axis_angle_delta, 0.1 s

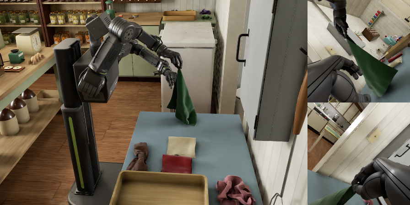R 487 41 1080, 39 -20 -90, 80 -41 44, 0, tips 13 38 102, 19 45 105, 4 44 104, -8 36 47, -19 35 43. L 438 202 897, 31 -64 -71, -31 63 -71, 40, tips 12 -13 104, 20 -65 105, 5 -65 106, -9 -34 55, -18 -33 50. Base. Camera 561 -1469 1675, -13 87 -47, 99 13 -3

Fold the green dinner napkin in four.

right position: -0.7 1.8 -1.3; rotation: -0.01 0.01 1.00 4.0; thumb: 0.0 0.5 -0.2; index: 0.0 -0.3 -0.1; middle: 0.1 -0.1 -0.1; ring: 0.0 0.0 0.0; little: 0.1 0.0 0.0
left position: 0.0 0.0 0.0; gripper: 4.0; thumb: 0.0 0.0 0.0; index: 0.0 0.0 0.0; middle: 0.0 0.0 0.0; little: 0.1 0.0 -0.1
base: 0.0 0.0 0.0
